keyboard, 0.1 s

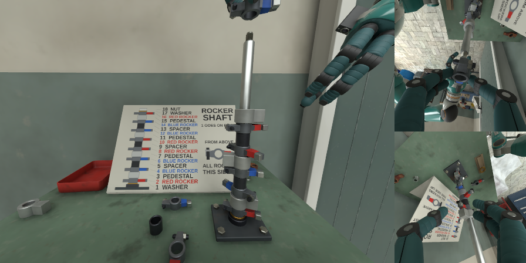R 205 -18 236, -56 82 12, -42 -16 -89, 43, tips 0 -30 145, 12 29 146, -12 30 146. L 94 -176 259, 56 81 -16, 9 13 99, 26, tips 0 20 145, 12 -19 146, -12 -28 147. Base. Head 0 11. Camera 261, 0 19 98, 100 0 0

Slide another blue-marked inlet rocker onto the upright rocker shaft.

L> f6 s1 j1 x14
